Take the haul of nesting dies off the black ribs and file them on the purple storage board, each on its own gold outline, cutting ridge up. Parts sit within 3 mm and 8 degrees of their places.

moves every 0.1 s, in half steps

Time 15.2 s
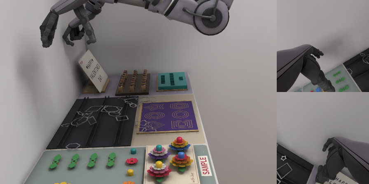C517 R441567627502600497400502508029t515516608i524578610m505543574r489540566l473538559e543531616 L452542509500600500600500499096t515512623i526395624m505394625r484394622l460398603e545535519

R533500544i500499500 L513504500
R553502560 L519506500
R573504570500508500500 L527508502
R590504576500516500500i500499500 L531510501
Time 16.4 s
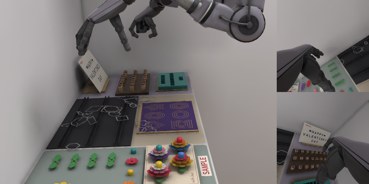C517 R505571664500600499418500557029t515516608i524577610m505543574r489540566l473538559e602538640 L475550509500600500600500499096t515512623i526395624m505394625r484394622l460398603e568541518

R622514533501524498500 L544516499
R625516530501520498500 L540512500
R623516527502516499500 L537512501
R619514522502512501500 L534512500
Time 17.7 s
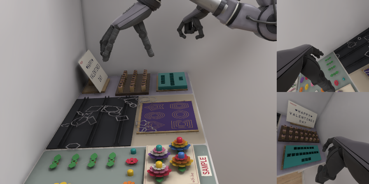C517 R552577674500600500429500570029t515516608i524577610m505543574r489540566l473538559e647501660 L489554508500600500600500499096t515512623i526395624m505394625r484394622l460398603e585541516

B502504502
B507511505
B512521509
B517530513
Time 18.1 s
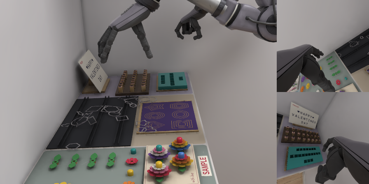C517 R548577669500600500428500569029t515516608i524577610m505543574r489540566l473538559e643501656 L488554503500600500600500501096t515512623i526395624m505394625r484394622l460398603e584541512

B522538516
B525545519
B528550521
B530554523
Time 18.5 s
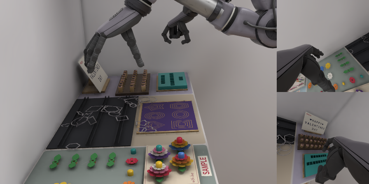C517 R532577647500600500424500565029t515516608i524577610m505543574r489540566l473538559e628501640 L481554477500600500600500507096t515512623i526395624m505394625r484394622l460398603e577541492

B531556524
B532557524
B531556524
B530554523
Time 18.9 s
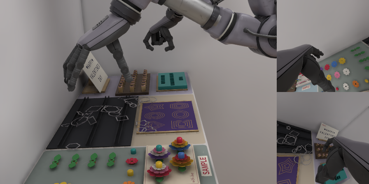C517 R513577617500600500419500559029t515516608i524577610m505543574r489540566l473538559e609502617 L475554444500600500599500514096t515512623i526395624m505394625r484394622l460398603e569541466

B528550522
B526545520
B522538516
B517531513
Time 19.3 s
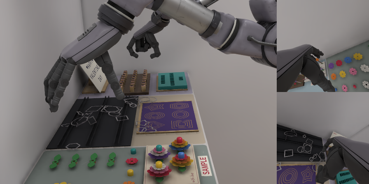C517 R499577592500600500416500554029t515516608i524577610m505543574r489540566l473538559e595502598 L472554417500600500598500520096t515512623i526395624m505394625r484394622l460398603e565541445

B512522509
B507512506
hold
hold
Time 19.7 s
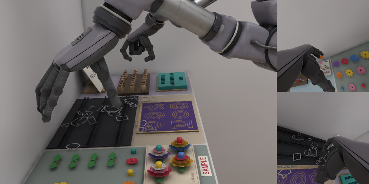C517 R495577583500600500415500552029t515516608i524577610m505543574r489540566l473538559e591502591 L472554408500600500598500522096t515512623i526395624m505394625r484394622l460398603e564541438

hold
hold
L500500500
hold
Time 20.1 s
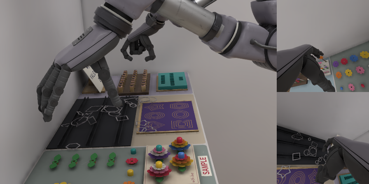C517 R496577584500600500415500552029t515516608i524577610m505543574r489540566l473538559e591501592 L472554409500600500598500522096t515512623i526395624m505394625r484394622l460398603e564541438

hold
R499506504498510499500t500502500i500499500
R495514509496524499500t500503500
R491524514494540500500t501505499i500496499m500500499r500500498l500500499
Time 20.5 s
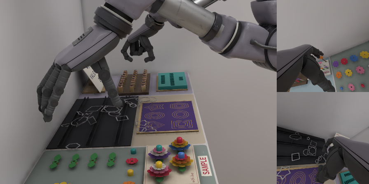C517 R495579585500600499419501559027t515518608i524576610m505543574r489540566l473538559e590504590 L472554409500600500598500522096t515512623i526395624m505394625r484394622l460398603e564541438

R490530520492556500500t500501500i500499500m500500501r500500499l500499500
R490538526490572499500i500499500m500500501l500500501
R487544529489582501500r500500501l500500501
R486550533488586505500
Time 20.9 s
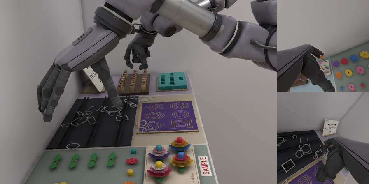C517 R493587590497600491459507591025t516519608i523574609m505543575r489540566l473537560e583515585 L472554409500600500598500522096t515512623i526395624m505394625r484394622l460398603e564541438

R487552536490588505500
R486554538492586506500
R482560538491586508500
R481564540493584510500
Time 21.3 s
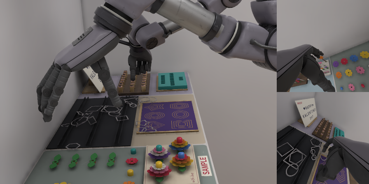C517 R489599598484598489522514596025t516519608i523574609m505543575r489540566l473537560e569524586 L472554409500600500598500522096t515512623i526395624m505394625r484394622l460398603e564541438

R483570543496586511500
R481570540499576510500
R483566536500562508500
R487550528498542506500
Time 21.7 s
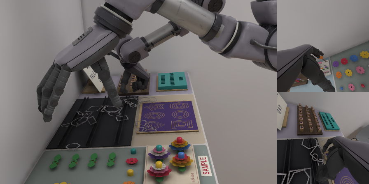C517 R484614607473596500570520569025t515519608i523574609m505543575r489540566l473537560e554530587 L472554409500600500598500522096t515512623i526395624m505394625r484394622l460398603e564541438

R492532519499524504500
R497516510501512502500
R499504502
hold
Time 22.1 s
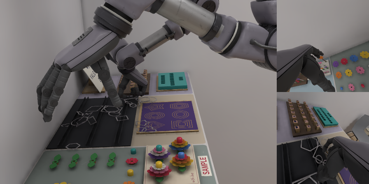C517 R483619610471596503577522560025t515519608i523574609m505543575r489540566l473537560e550531587 L472554409500600500598500522096t515512623i526395624m505394625r484394622l460398603e564541438

hold
R496494493501492496500t500499500i500501500
R490488484502484492500t500497500i500503500
R482484471505472489500
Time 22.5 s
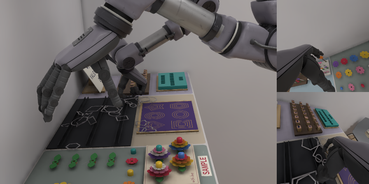C517 R483618608474596502574519565026t515518608i523575609m505543575r489540566l473537560e550532585 L472554409500600500598500522096t515512623i526395624m505394625r484394622l460398603e564541438

R477484459510460486500
R468488440514448483500
R462496428515442484500
R461508429517450486500
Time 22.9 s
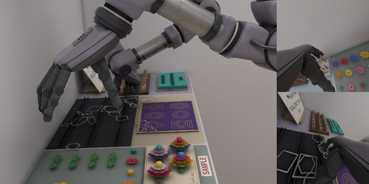C517 R477615598483599503551507586029t515516608i524577609m505543575r489540566l473537560e548537570 L472554409500600500598500522096t515512623i526395624m505394625r484394622l460398603e564541439

R468518440513462491500
R477520458507476496500
R489518476504488499500
R495510490502496501500
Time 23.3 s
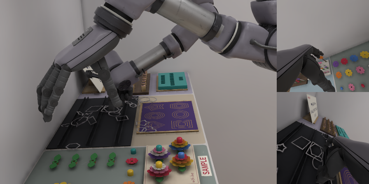C517 R471619586488599508528496596029t515516608i524577609m505543575r489540566l473537560e545540559 L472554409500600500598500522096t515512623i526395624m505394625r484394622l460398603e564541439

hold
hold
hold
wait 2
R500510500501496498500
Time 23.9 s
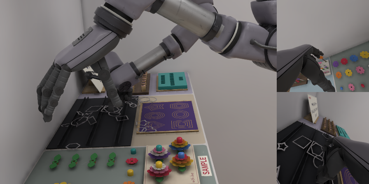C517 R471619586488599508527496596029t515516608i524577609m505543575r489540566l473537560e544540558 L472554409500600500598500522096t515512623i526395624m505394625r484394622l460398603e564541438

R500520500501492498500
R500524500
R500522500
R498516501
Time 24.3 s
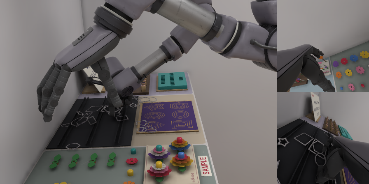C517 R471624586488599508524495597029t515516608i524577609m505543575r489540566l473537560e543540558 L472554409500600500598500522096t515512623i526395624m505394625r484394622l460398603e564541438

R499510502
R500504500
hold
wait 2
Rt500503500i500497500
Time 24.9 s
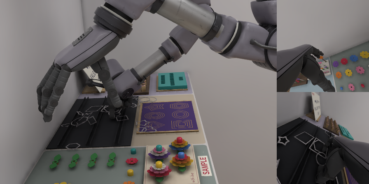C517 R471625586488599507524496597029t515516608i524577609m505543575r489540566l473537560e542540558 L472554409500600500598500522096t515512623i526395624m505394625r484394622l460398603e564541438

Rt500504500i500495500
Rt500504500
Rt500505500i500495500
Ri500495500
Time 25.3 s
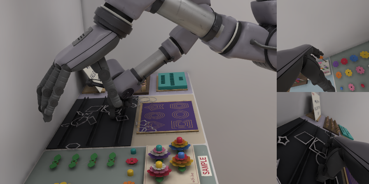C517 R471625586488599507524496597023t515520608i523572609m505543575r489540566l473537560e542540558 L472554409500600500598500522096t515512623i526395624m505394625r484394622l460398603e564541438

Rt500501500i500499500m500500499l500500499
Rt501503500i500497499m500500497r500500497l500500498
Rt501503499l500500497
R500502500m500500497r500500497
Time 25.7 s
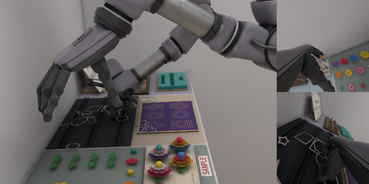C517 R471625586488599508524495597022t515520608i523571609m505543572r489540564l473538558e542540558 L472554409500600500598500522096t515512623i526395624m505394625r484394622l460398603e564541438

Rm500500497r500500497l500500498
Rm500500497r500500497l500500498
hold
Rm500500497r500501497l500500498
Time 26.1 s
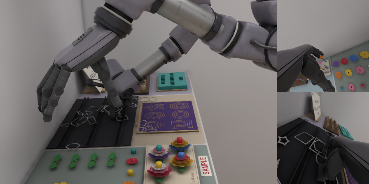C517 R471625586488599508524495597022t516520608i523571609m505544568r489540560l473538555e542540558 L472554409500600500598500522096t515512623i526395624m505394625r484394622l460398603e564541438

R500496500
R500488500
R502472499500502500500t500505500i500495499m500501498r500501499l500501498
R509456499499508498500
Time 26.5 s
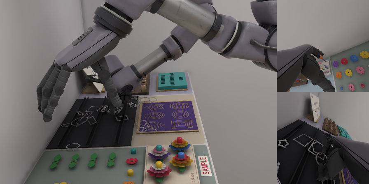C517 R471621586488599507525496597022t515521609i523571610m505544565r488542558l473538553e544540558 L472554409500600500598500522096t515512623i526395624m505394625r484394622l460398603e564541438

R532450491497522495500
R564452482496544493500
R594470472493558489500
R608494468493560489500
